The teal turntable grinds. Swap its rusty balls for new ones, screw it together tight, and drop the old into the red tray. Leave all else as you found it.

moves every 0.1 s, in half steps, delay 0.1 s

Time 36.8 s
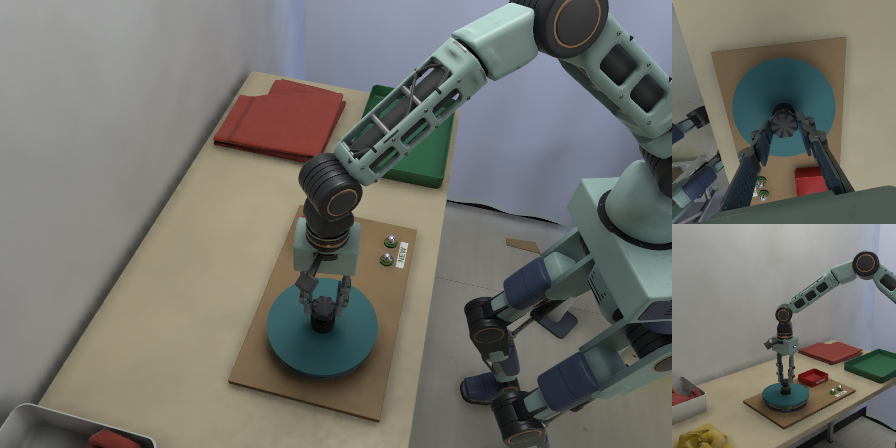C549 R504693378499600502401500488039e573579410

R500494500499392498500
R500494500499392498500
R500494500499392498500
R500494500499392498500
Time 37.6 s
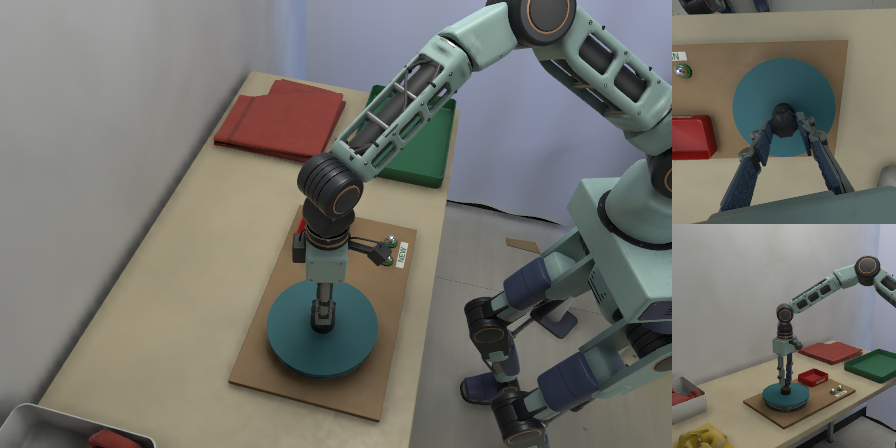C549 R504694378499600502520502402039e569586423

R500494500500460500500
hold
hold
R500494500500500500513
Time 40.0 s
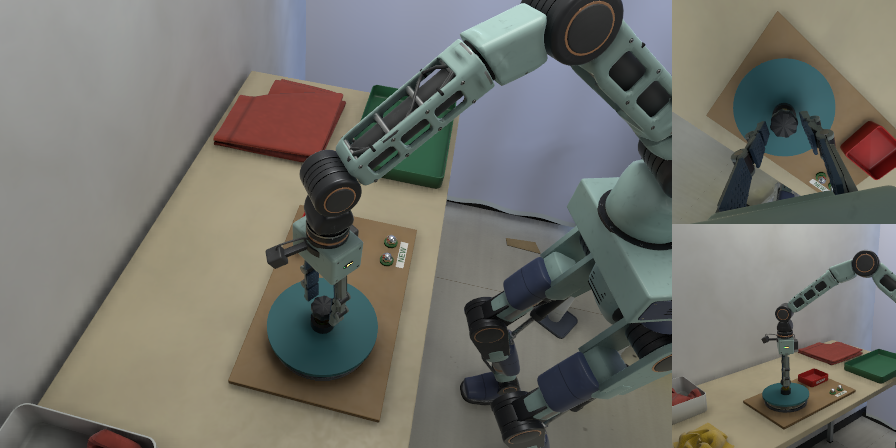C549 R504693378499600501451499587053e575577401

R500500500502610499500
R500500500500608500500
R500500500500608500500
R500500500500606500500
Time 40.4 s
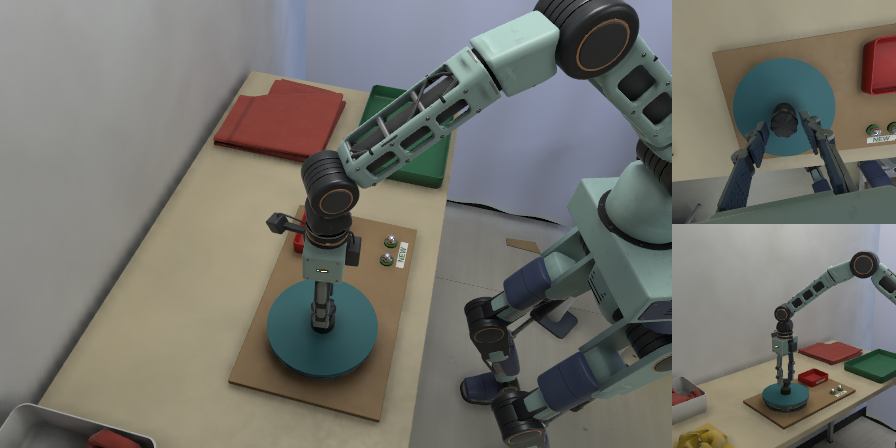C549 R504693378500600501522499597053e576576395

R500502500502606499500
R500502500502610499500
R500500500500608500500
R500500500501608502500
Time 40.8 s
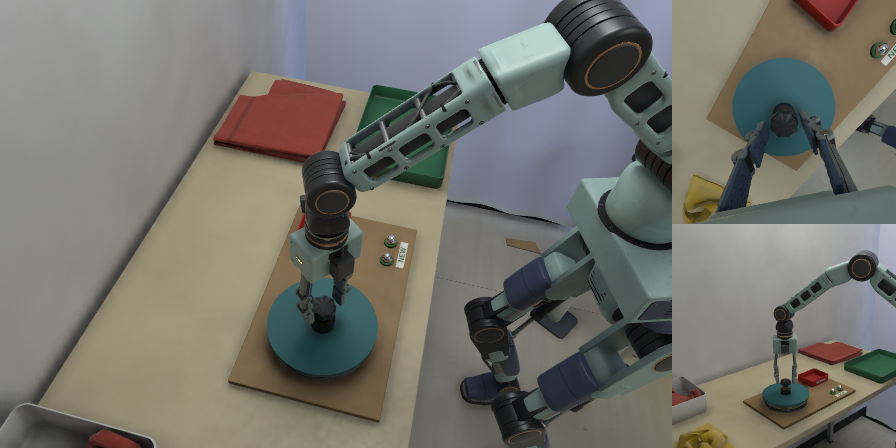C549 R504693378500600501591500541053e578577387

R500500500503606500500
R502502499502608499500
R500502500500608500500
R498500501500608500500
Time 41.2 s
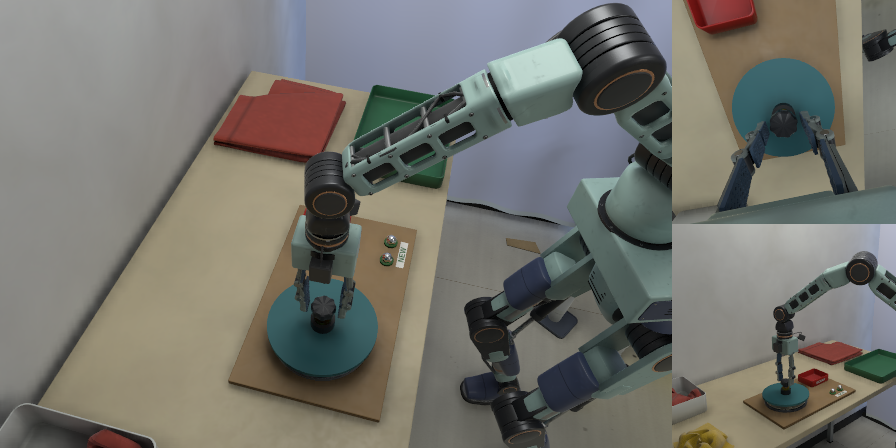C549 R505693378500600501592500461053e579578379

R500500500500608500500e505508475
R500502500500608500500
R501502502503606500500
R500500500503600500500
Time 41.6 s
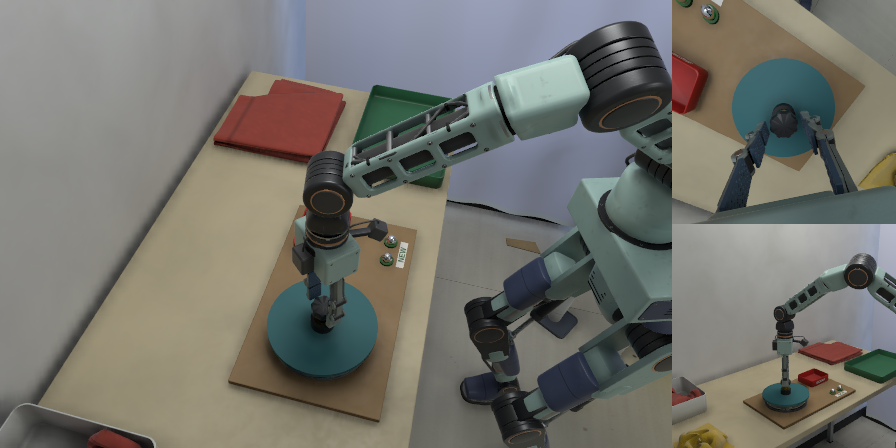C549 R505693378500600501535501406053e581580373

R499500498500564500500
hold
R498500501500502500500
hold
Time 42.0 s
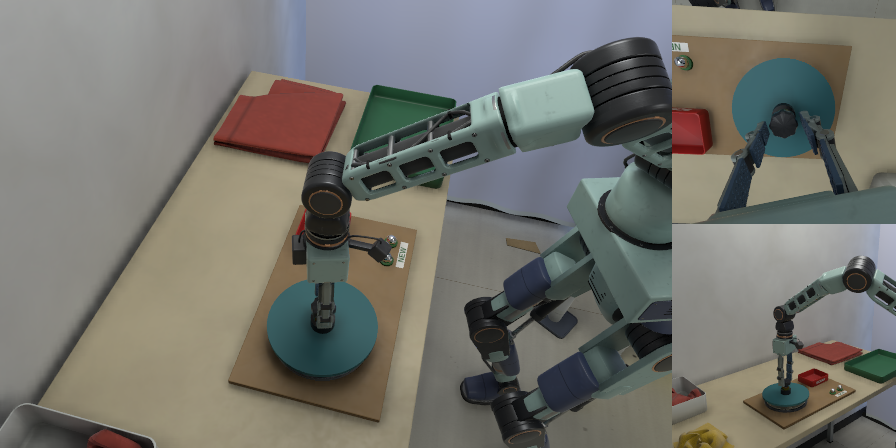C549 R504693378500600501507501400053e581582371

R500500500500500500475
hold
hold
hold
hold
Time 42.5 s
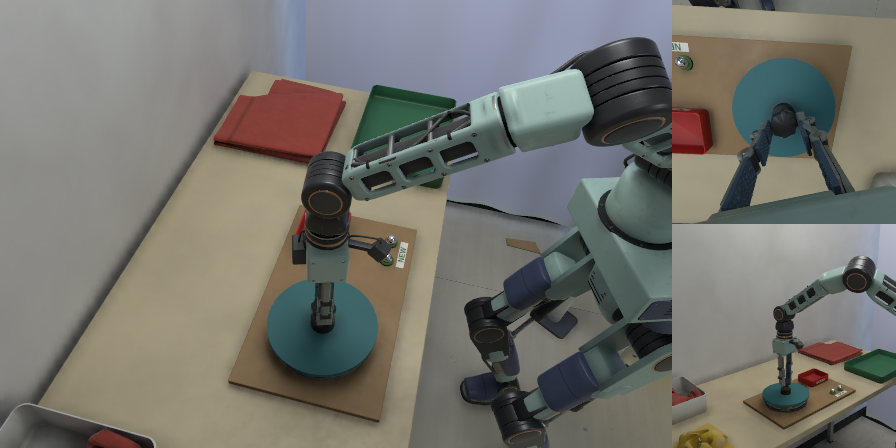C549 R504693378500600501507501400040e581582371

hold
R500500500500492500500
R500500500500454500500
R502498499500412500500
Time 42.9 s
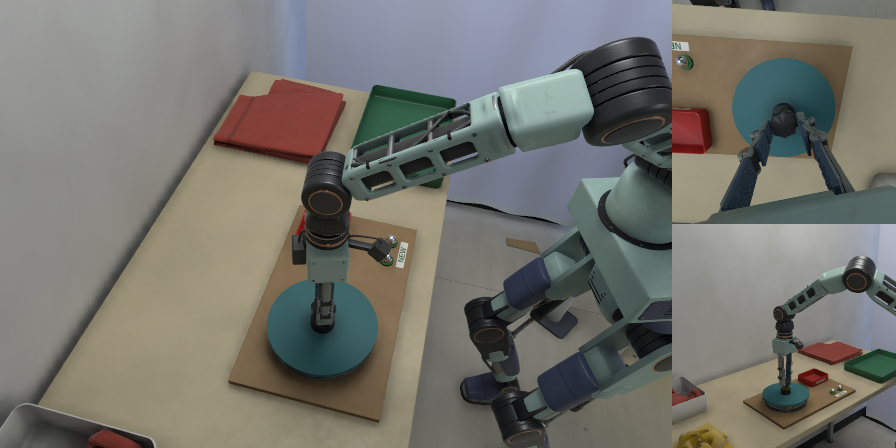C549 R504693378500600501514501401040e581581372

R502498499500394500500
R502498499500392500500
R501498502500392500500
R501498502500392500500
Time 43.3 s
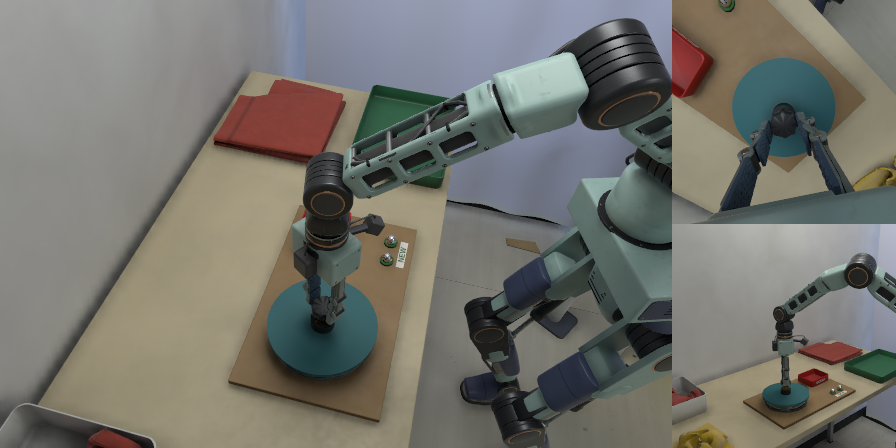C549 R504693378500600501580501440040e580579378

R501498502499390498500
R500498500499390498500
R500498500498392501500
R500496500497394500500
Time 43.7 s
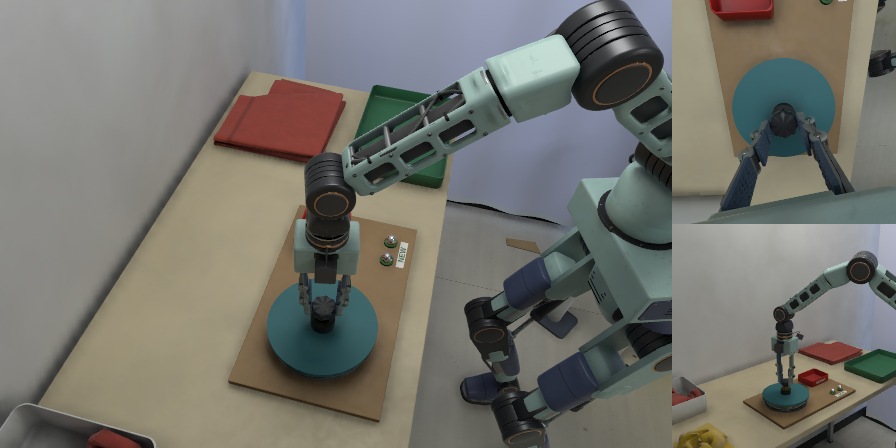C549 R505693378500600502600500508040e579577383

R500496500499392498500
R498496501500390500500
R498496501500390500500
R498496501499392498500
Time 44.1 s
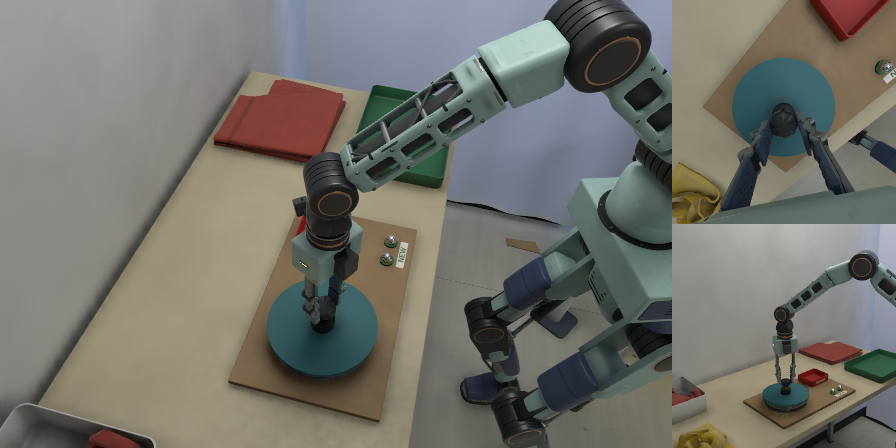C549 R505693378500600502554499584040e577576392

R498496501500392500500
R497496500500392500500
R497496500500392500500
R497496500498392501500
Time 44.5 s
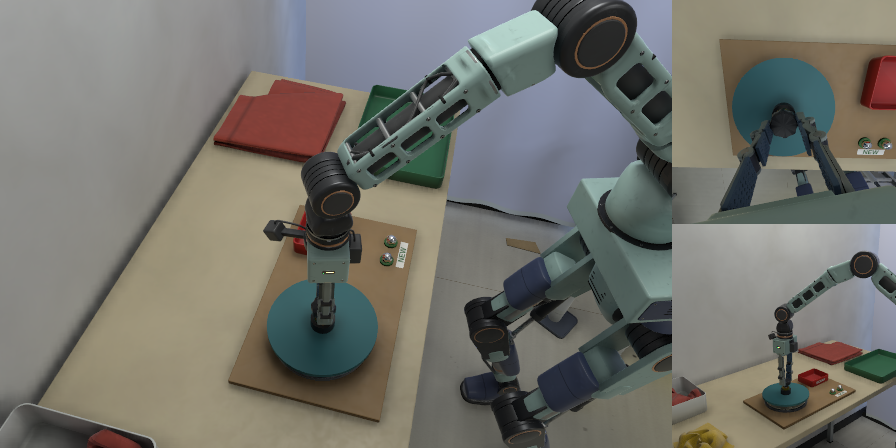C549 R505693378500600502475498597040e575577399

R497496500498392501500
R499496498498392501500
R499494498497392500500
R499494498499392498500
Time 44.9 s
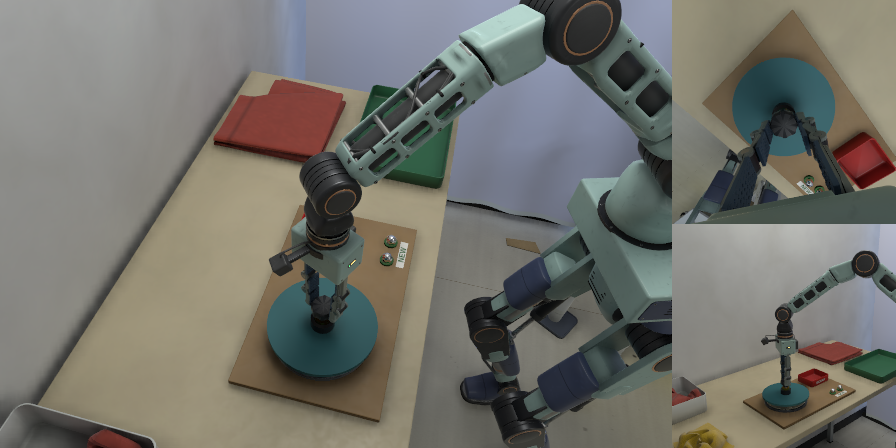C549 R504693379499600502412498548040e574578406

R499494498499390498500
R499494498499392498500
R499494498499392498500
R500494500499390498500
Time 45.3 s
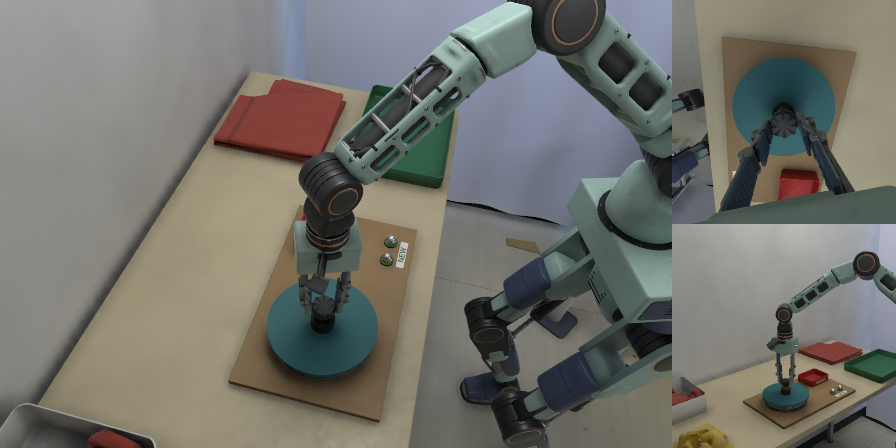C549 R504693379499600503405500468040e572580412

R500494500499392498500e491518539
R500494500499392498500
R502498499499392498500
R502504499500392500500
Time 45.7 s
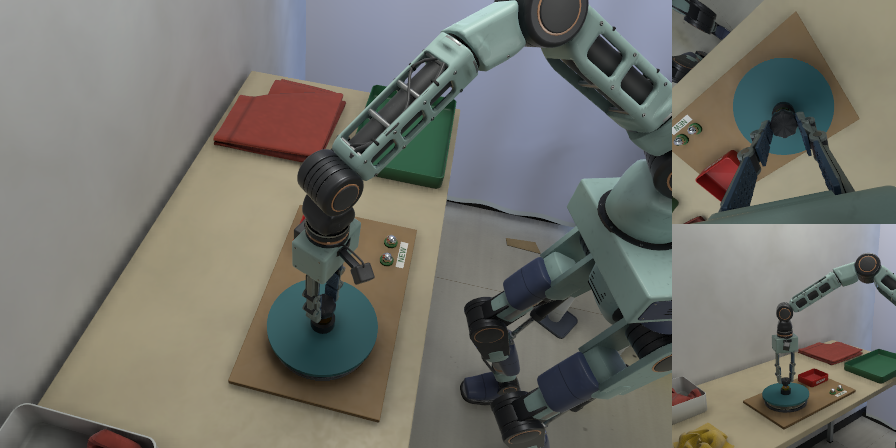C549 R504692379499600502450501413040e571583418

R503502500500390500500
R501500502500398500500
R500500500500438500500
hold
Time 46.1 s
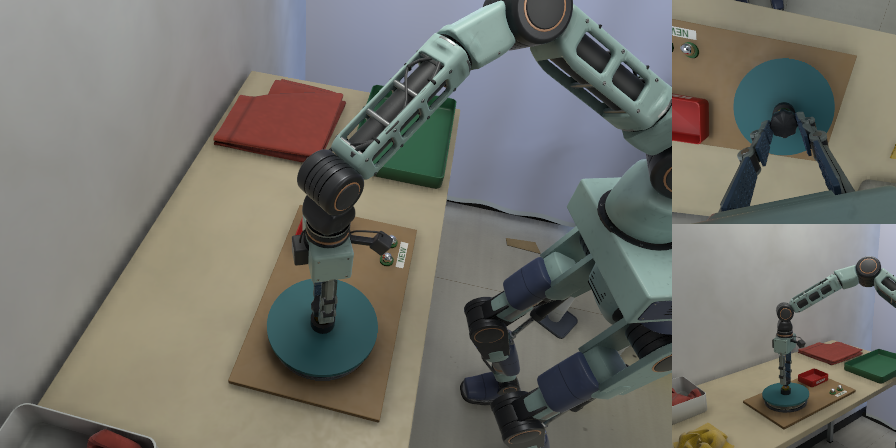C549 R504692379499600502533502406040e569587425

hold
R500500500500500500500
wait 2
R500496500500506500500
R501492502500514500500
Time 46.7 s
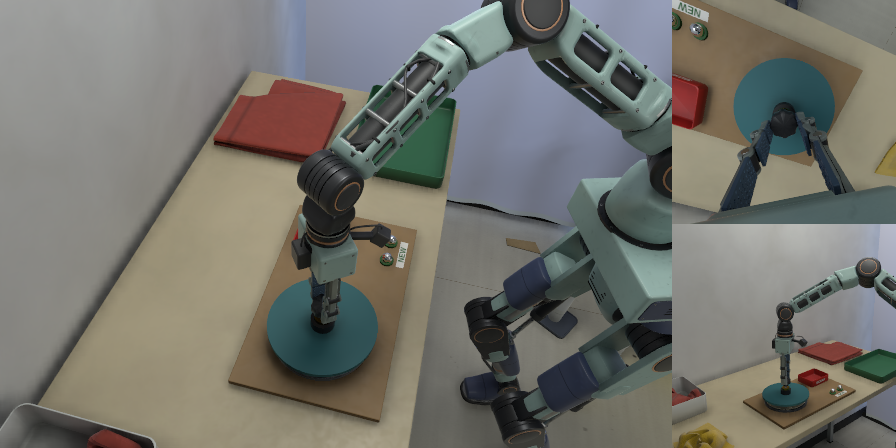C549 R504692379499600502536502407040e569587424

R503486500500524500500
R504482502500532500500
R511484507502536499500
R520490514502536499500
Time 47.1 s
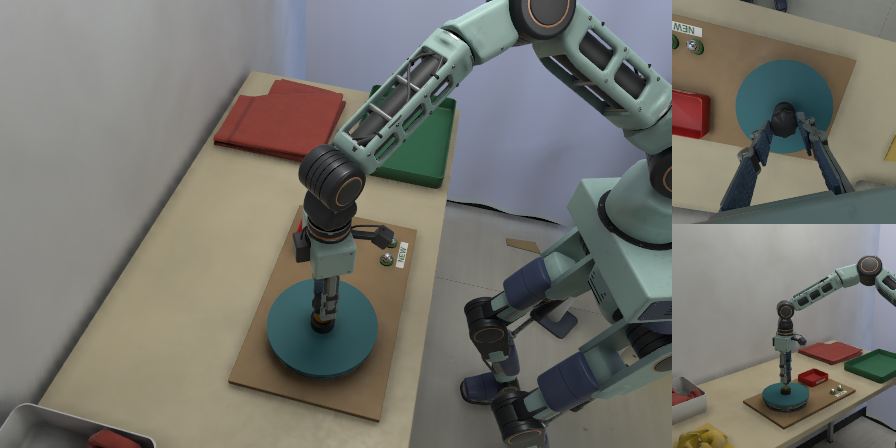C549 R505689379499600502517502401040e571583423

R527494519500536500500
R533496524500536500500
R538498526499536498500
R537500529499536498500
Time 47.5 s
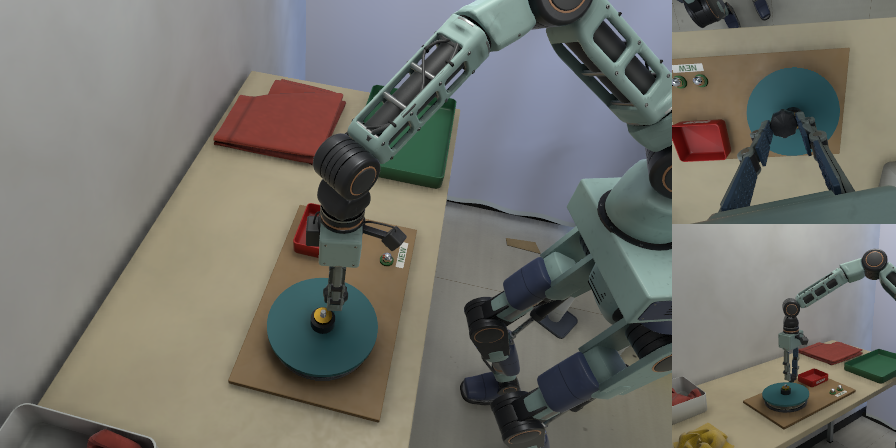C549 R511688383499600502489502401040e577577425

R540502529502536499500
R541504530502536499500
R543504529500534500500
R541504530500534500500
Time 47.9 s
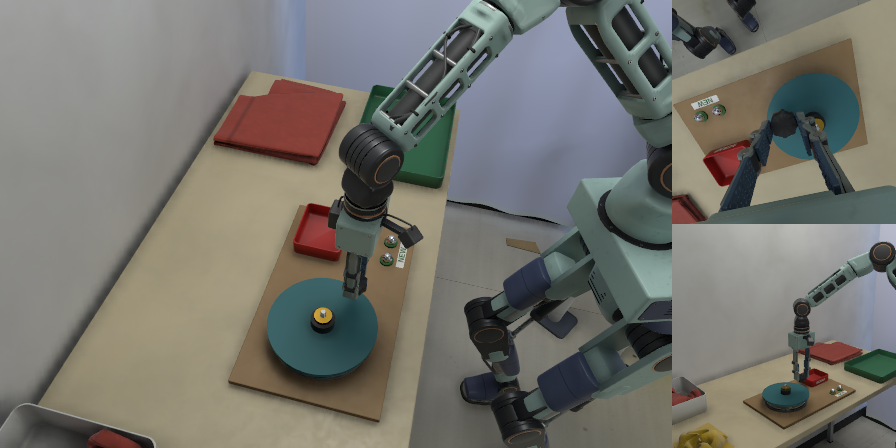C549 R520689390499600502462502408040e584570427

R540504529500536500500
R536506527500536497500
R532508523500536497500
R528512521500536500500
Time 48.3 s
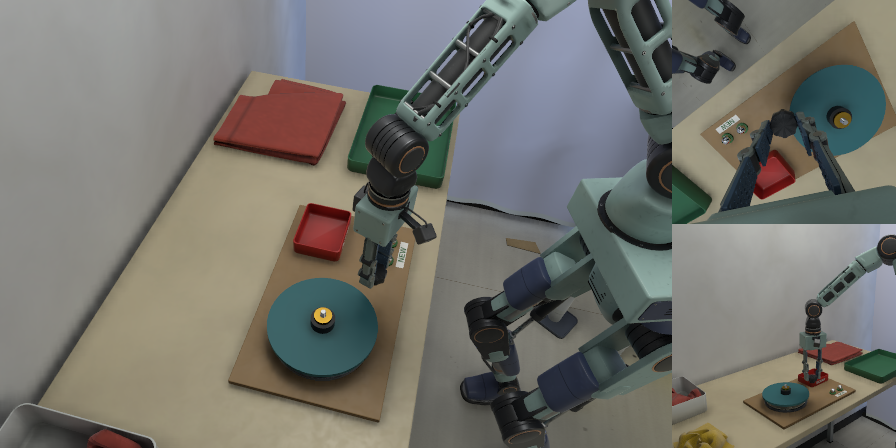C549 R529690396500600502439501421040e589565427

R525514518500534500500
R524514516502536499500
R519516513502536499500
R515516511500536500500e502498499
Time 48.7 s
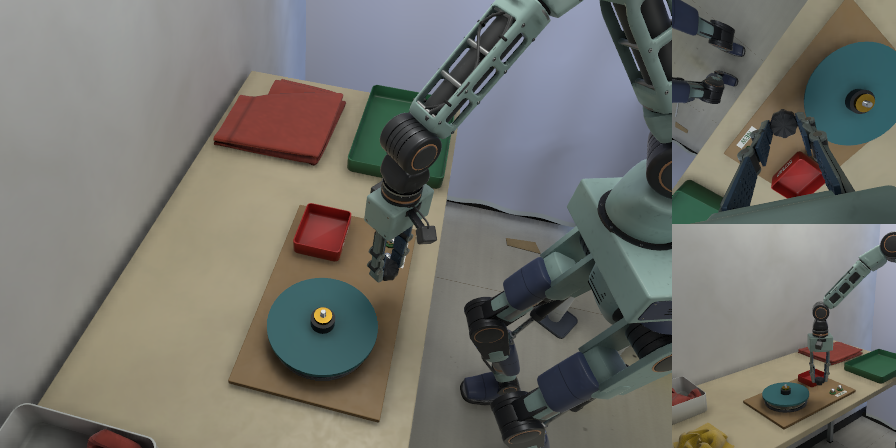C549 R534693400500600502419501441040e591563425

R513520510500534500500e499500498
R509522508500536500500e495502494
R508522504500536500500
R507522505500536500500
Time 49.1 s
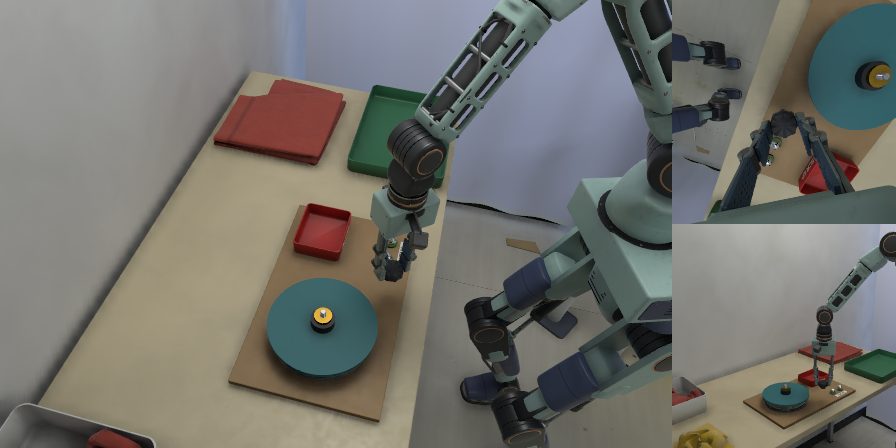C549 R537698402500600502406501465040e590563424

R505524503500536500500
R503526500500536500500
R500526500501536502500
R500526500501534502500
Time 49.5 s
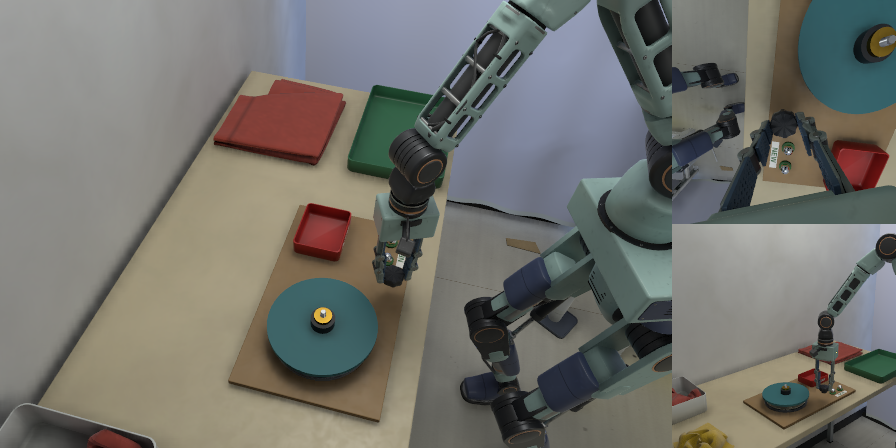C549 R538703402500600501400500492040e587565421

R500526500500534500500
R500526500500534500500
R500522500500528500500
R500518500500520500500
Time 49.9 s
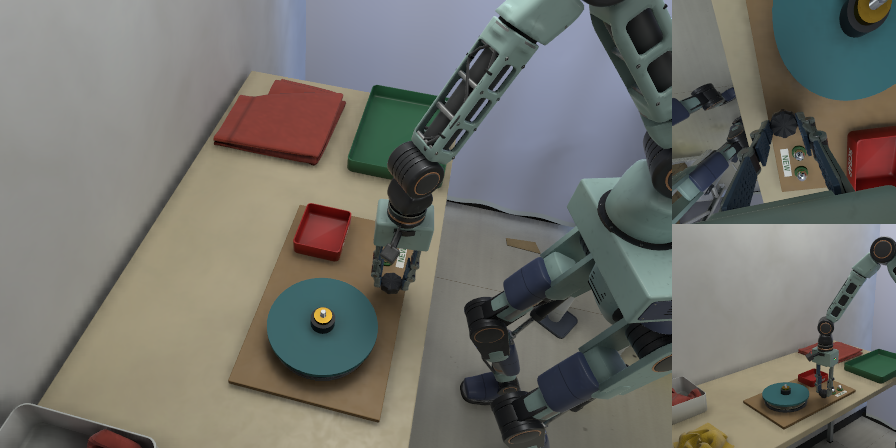C549 R538709402500600501402499518040e584568418

R498514501500510500500
R500514500500504500516
hold
hold
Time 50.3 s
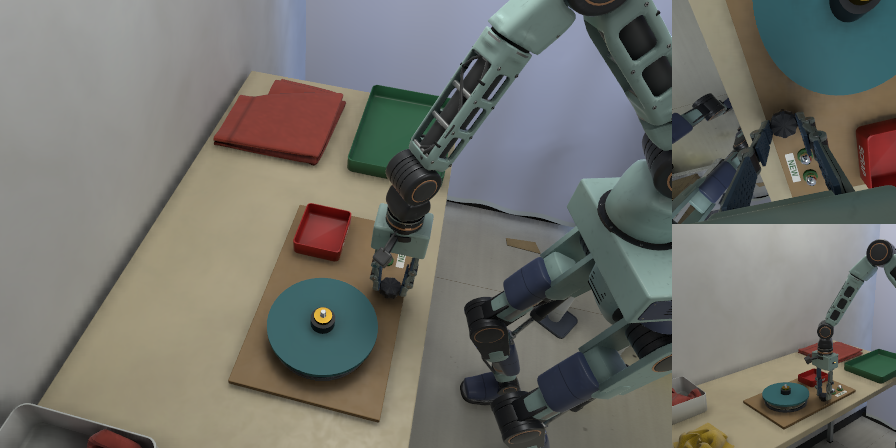C549 R538712402500600501403499525043e582569417

hold
hold
hold
R500494500498504501500
R500486500497512503500
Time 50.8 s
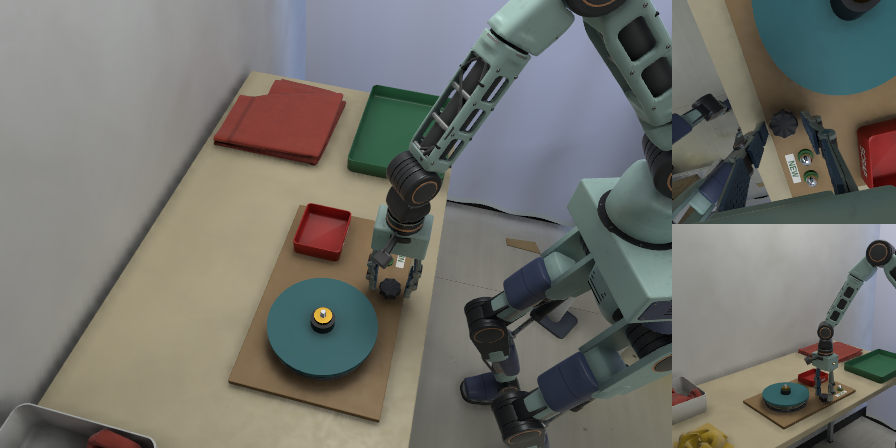C549 R537712402500600501403499525056e583569417

R500472500495522507500
R499464498492528509500
R499458498489532512500
R497458497488532510500
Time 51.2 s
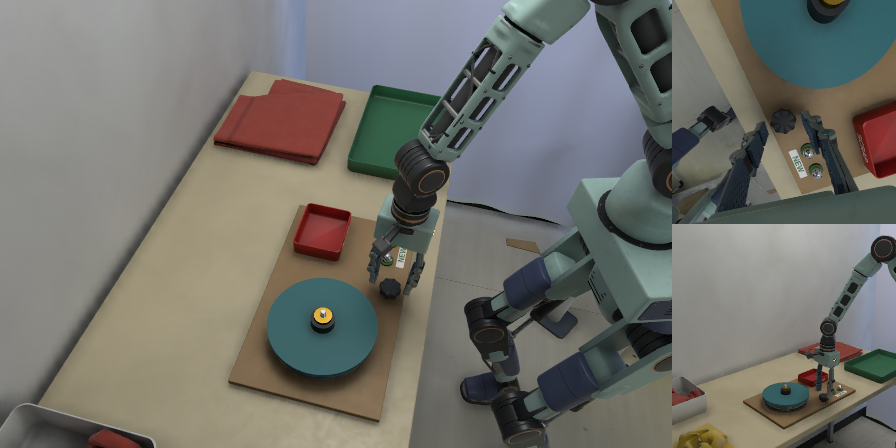C549 R537706402493600497409495542056e590563419

R494460492489532509500
R488462492489534509506
R481466487491534511500
R476468484491532511500
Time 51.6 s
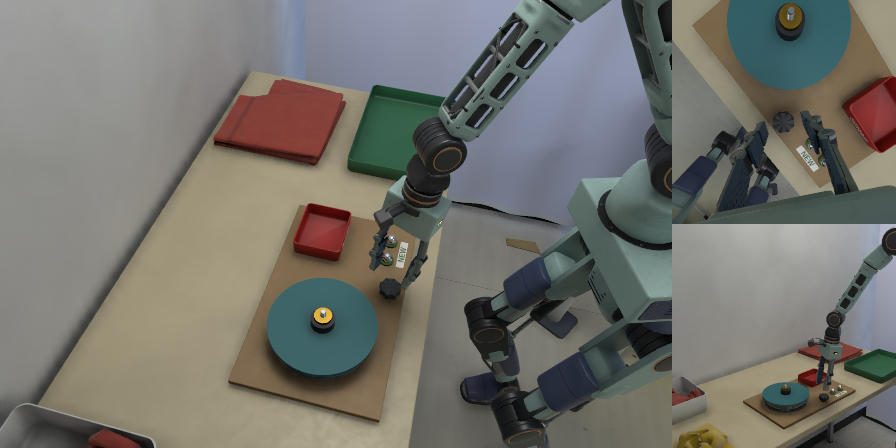C549 R536697400484598491423493564060e598557418

R468474475489532509500
R457478468489532509500
R441484458491532511500
R430490449491532511500
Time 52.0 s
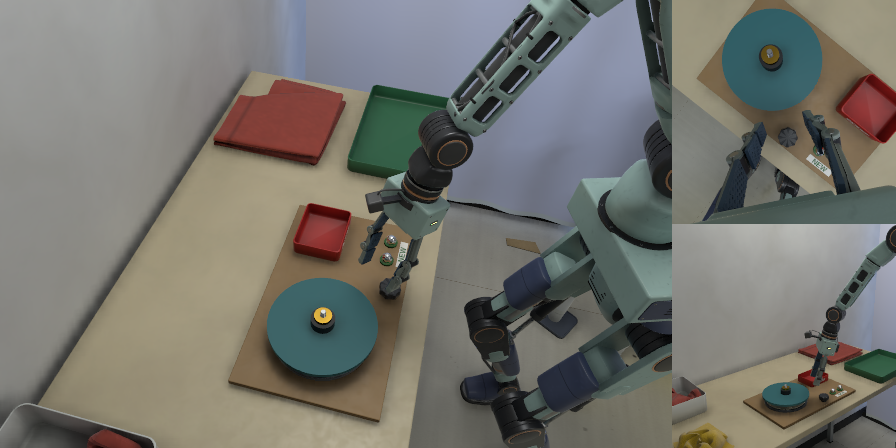C549 R529692395475596489439493579062e599556415

R424496444489532512500
R424500444489532512500
R436506452491532511500
R451510463492528509500
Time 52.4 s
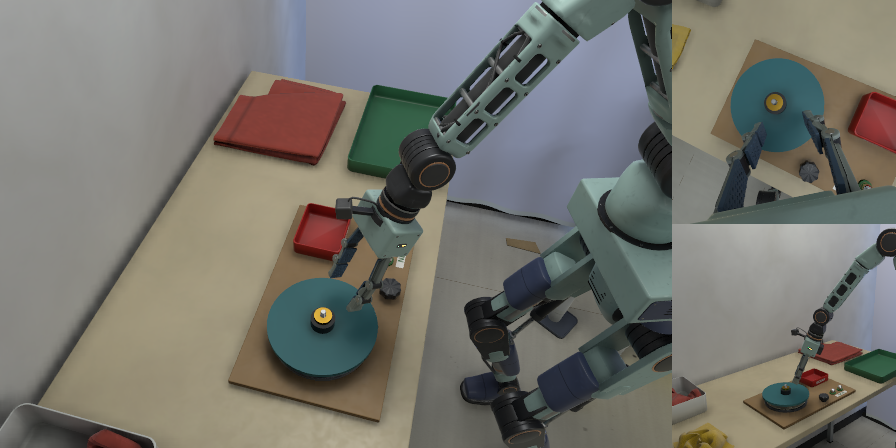C549 R511690382463592489464497593062e592561402

R469512479494520508500
R486512493497512505500
R496508498498506504500
hold
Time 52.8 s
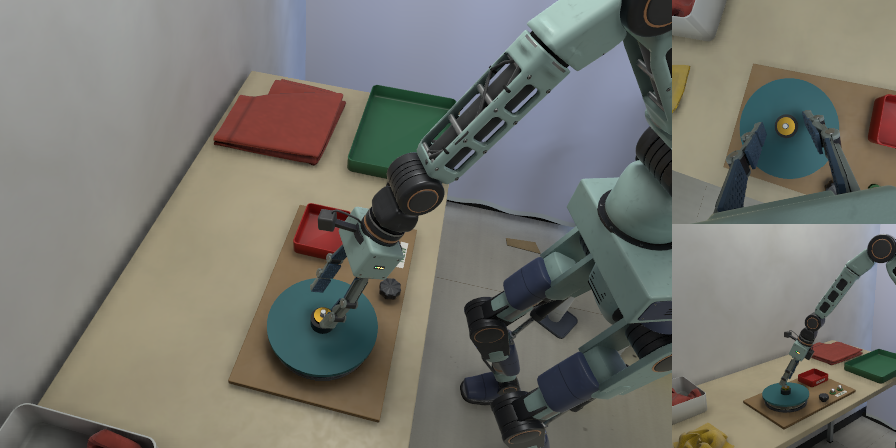C549 R505693378458590491477499597062e590563396

hold
hold
R500510500
R500522500
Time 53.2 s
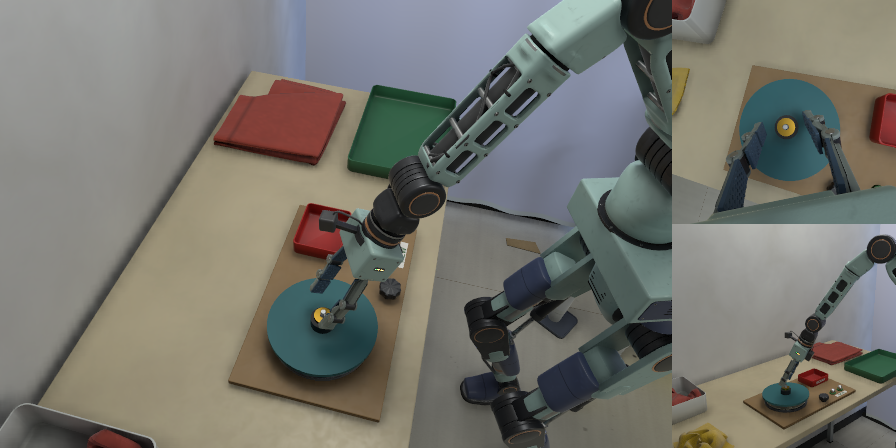C549 R505693378457590491477499597062e589564396

R500534500
R500538500
R500534500
R500526500
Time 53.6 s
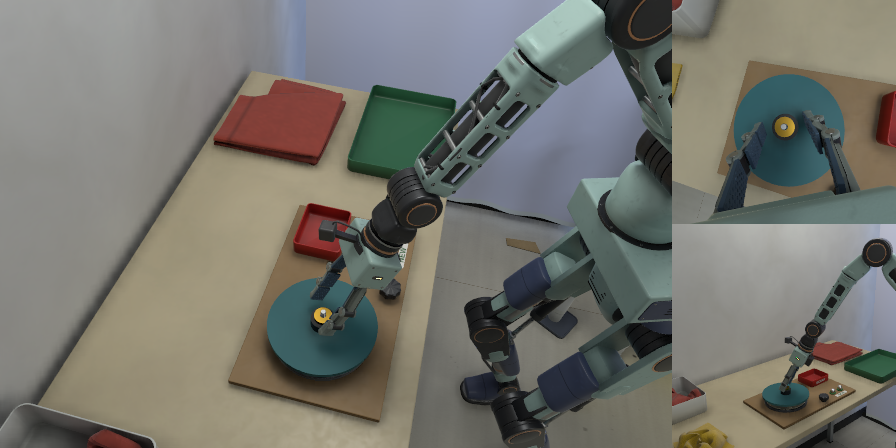C549 R505700378457590491477499597062e586567395

hold
R500504500
hold
R502500499500500500468
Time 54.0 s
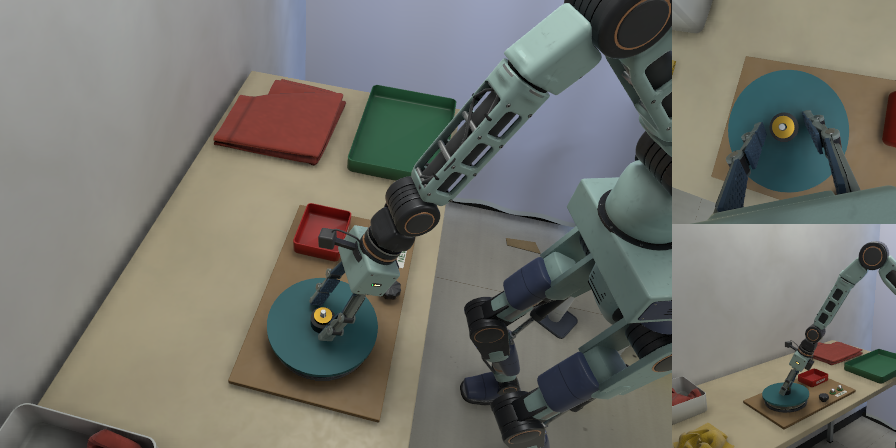C549 R505703378457590491477499597062e584569395

hold
hold
hold
hold
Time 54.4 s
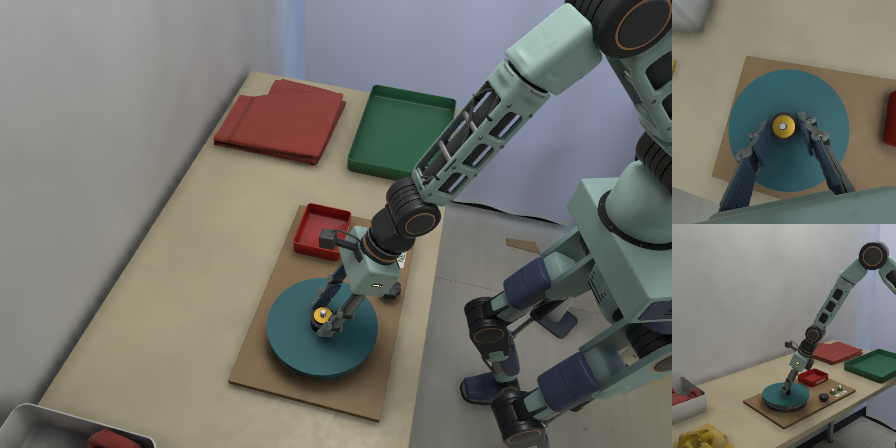C549 R505703378457590491477499597043e584568395

hold
hold
hold
R498496501
R498492501
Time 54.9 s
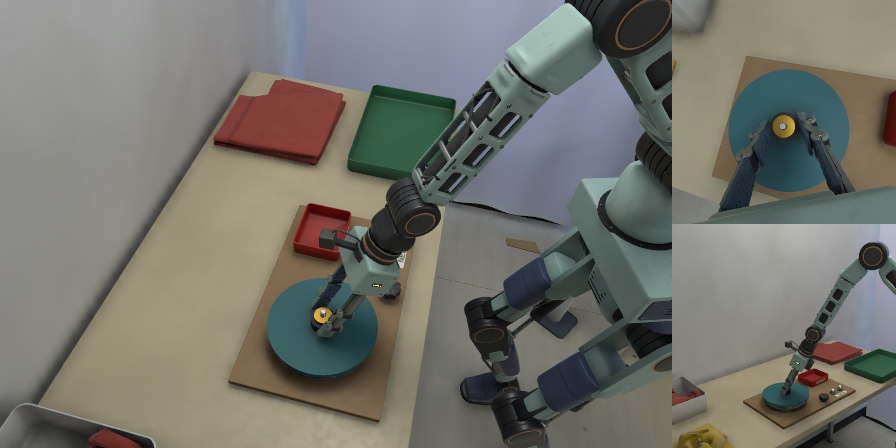C549 R505703378457590491477499597043e584568395

R500480500
R500470500
R500458500
R498450501
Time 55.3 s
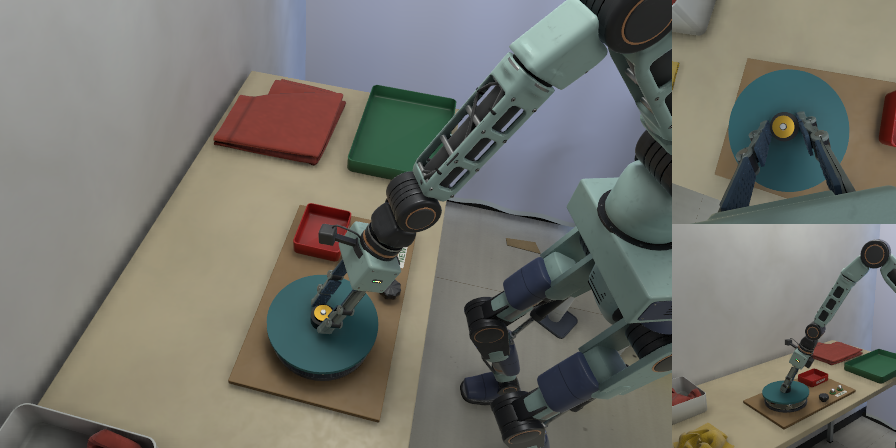C549 R505699378457590491477499597043e587565396

R487440503500502500500
R470440507
R438458516500504500500
R412480522500506500500
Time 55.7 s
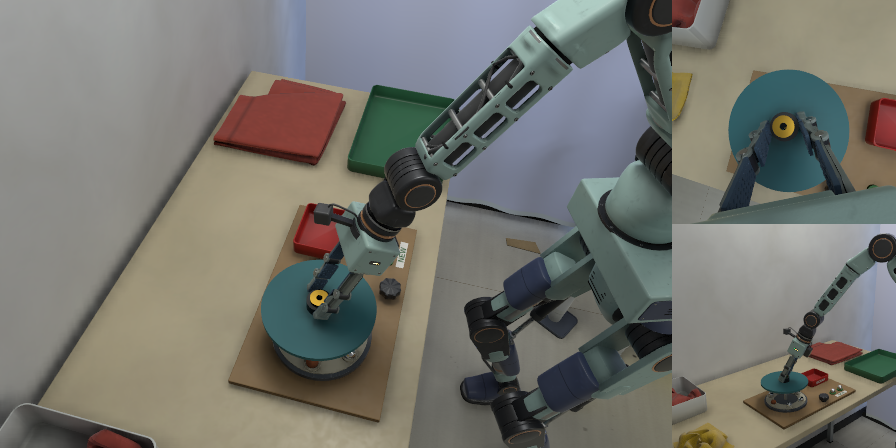C549 R501687379458590492478499598043e590563397

R400496524500506503500
R400502524500506503500
R401502526500508503500
R400502527500508503500
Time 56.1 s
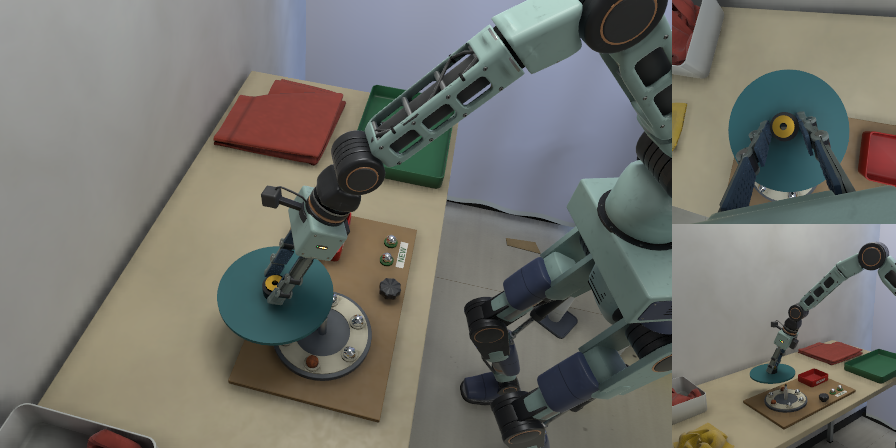C549 R479686385458591494483499599043e578574399

R401504526500506503500
R401506526500506503500
R403516525501506504500
R410532521501506504500
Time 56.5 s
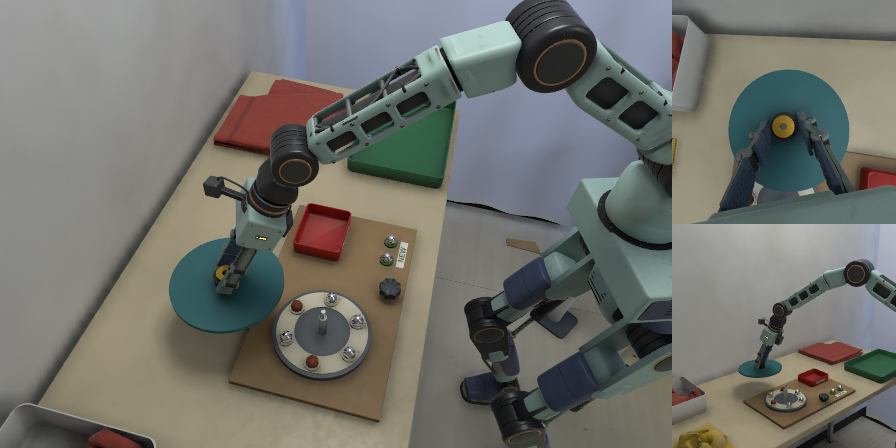C549 R458688390458591497489499599043e565592400

R435560516
R459580511500504503500
R481582503
R493570498
